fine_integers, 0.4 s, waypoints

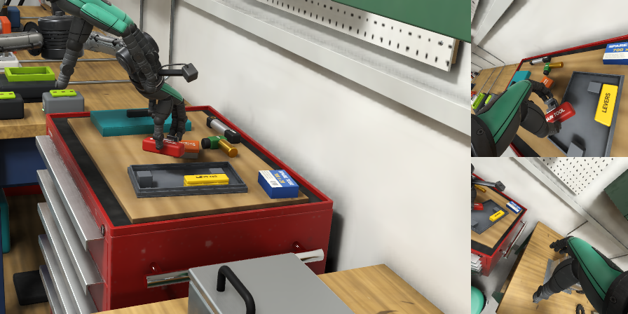R 328 -260 316, 0 0 -100, 100 0 0, 96, tips 15 -12 123, 21 106 124, 4 106 125, -13 107 122, -28 104 102. L 498 116 93, 1 -1 -100, -63 -78 0, 53, tips 15 -12 124, 24 -80 125, 6 -80 125, -11 -43 56, -22 -42 51. Base. Camera 223 -1207 570, 29 89 -35, 96 -28 8
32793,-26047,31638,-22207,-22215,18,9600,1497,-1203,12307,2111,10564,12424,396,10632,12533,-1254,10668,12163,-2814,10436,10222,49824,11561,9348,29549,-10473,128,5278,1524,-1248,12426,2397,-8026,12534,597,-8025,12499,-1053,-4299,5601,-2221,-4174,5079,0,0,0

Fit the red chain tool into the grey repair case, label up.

32787,-26045,31684,-22203,-22217,2,9600,1492,-1201,12307,2112,10562,12425,393,10631,12533,-1256,10666,12164,-2815,10434,10224,47912,6415,8789,31115,-3311,62,3804,1627,-3222,12142,2262,-7089,12445,625,-6981,12296,-1073,-4324,5594,-2170,-4132,5113,8,-14,-2
